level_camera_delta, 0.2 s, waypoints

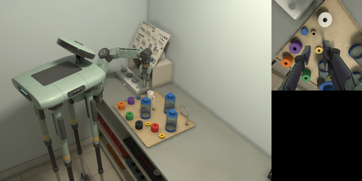R 74 1055 1630, 0 100 0, 97 0 -25, 28. Base. Camera 1243, 0 57 82, 100 0 0

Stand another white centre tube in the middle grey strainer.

R519504458500500499500 B500500500
